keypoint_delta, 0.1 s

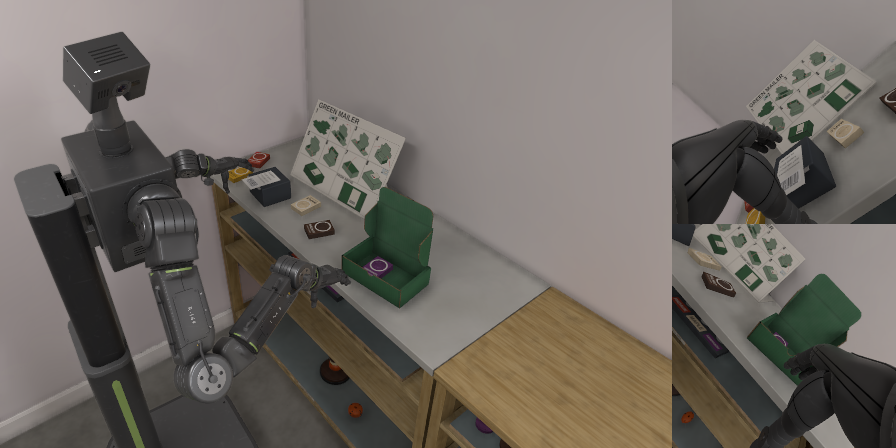R -22 954 1003, 11 98 13, 65 -17 74, 81, tips 13 -10 103, 18 89 104, 3 90 106, -10 90 102, -24 88 86. L -314 914 1485, 33 90 28, -68 43 -59, 81, tips 13 14 101, 18 -93 102, 3 -93 104, -10 -94 100, -24 -91 83. Base. Camera 1053, 0 59 81, 100 0 0

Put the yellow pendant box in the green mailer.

R499500501501499499501499499t500500500i501501500r500500500l500500500 L498501511498500497499503498t499506497i500494496m500494496r500495496l500495496 B500500500
